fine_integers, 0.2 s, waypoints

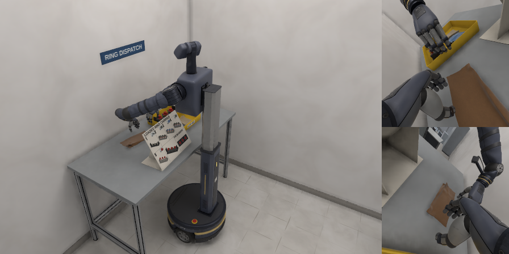R 444 -64 125, 7 -2 -100, 26 97 -1, 52, tips 15 13 124, 21 80 125, 4 81 125, -13 80 122, -28 83 109. L 554 73 81, 0 -2 -100, 17 98 -2, 52, tips 15 -13 124, 21 -80 125, 4 -80 125, -13 -81 122, -28 -83 109. Base. Camera -777 1541 1246, 41 -76 -51, -88 -47 0
44439,-6350,12550,4015,30444,-228,5213,1489,1342,12426,2141,8050,12535,403,8059,12550,-1262,8016,12200,-2750,8269,10916,55383,7295,8067,-2746,-31291,371,5206,1523,-1323,12430,2068,-8014,12510,368,-8042,12513,-1250,-8072,12190,-2756,-8273,10895,0,0,0

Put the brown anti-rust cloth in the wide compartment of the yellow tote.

46299,3746,9387,3994,30254,-179,5220,1493,1335,12426,2138,8059,12534,406,8065,12546,-1260,8032,12201,-2752,8285,10914,55929,8374,7655,-3639,-31010,51,5196,1533,-1292,12432,2066,-8020,12508,371,-8047,12509,-1248,-8089,12192,-2750,-8290,10892,1,0,1
